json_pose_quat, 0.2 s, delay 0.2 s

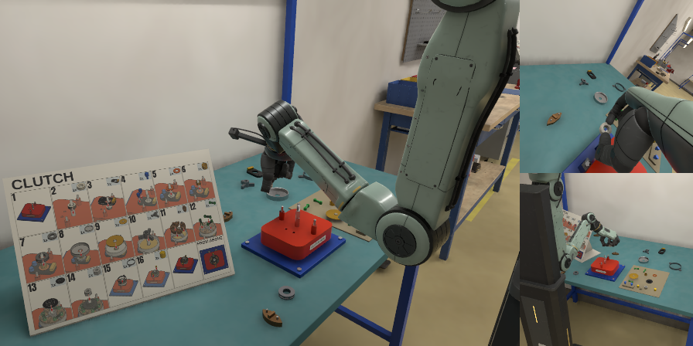R 502 -144 139, 13 1 -99, 33 -94 4, 8, tips 22 36 129, 24 74 130, 8 53 76, -14 51 67. Base. Camera -50 635 587, 55 -73 -39, -79 -61 3
{"arm": {"position": [0.502, -0.144, 0.139], "rotation": [0.007, 0.983, 0.171, 0.066], "gripper": 0.008, "thumb": [0.022, 0.036, 0.129], "index": [0.024, 0.074, 0.130], "middle": [0.008, 0.053, 0.076], "ring": [-0.014, 0.051, 0.067]}, "base": [0.000, 0.000, 0.000]}

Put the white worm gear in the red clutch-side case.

{"arm": {"position": [0.495, -0.142, 0.142], "rotation": [0.007, 0.986, 0.156, 0.061], "gripper": 0.000, "thumb": [0.023, 0.041, 0.127], "index": [0.025, 0.070, 0.128]}}
